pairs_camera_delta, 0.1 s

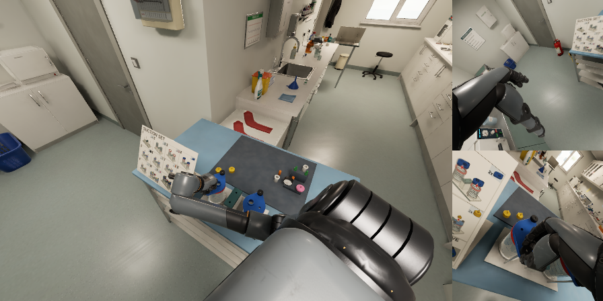R -88 181 750, 0 70 71, 63 -55 55, 18, tips 16 29 123, 25 63 125, 6 64 124, -14 43 56. L -577 247 69, 0 71 71, 62 56 -56, 96, tips 17 13 122, 29 -106 123, 6 -107 125, -18 -107 121. Base. Head -38 45. Camera 825, 0 -71 -71

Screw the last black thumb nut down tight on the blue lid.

R: position x=+1 y=+0 z=-1 rotation rx=+0.0 ry=-0.7 rz=-0.7 grip=+1 thumb thumb_x=+0 thumb_y=-1 thumb_z=+0 index index_x=+0 index_y=+1 index_z=+0 middle middle_x=+0 middle_y=+1 middle_z=+0 ring ring_x=+0 ring_y=+0 ring_z=+0 | L: position x=+1 y=+0 z=-1 | base forward=+0 left=+0 turn_left=+0.0 | head pan=+0.1 tilt=+0.0
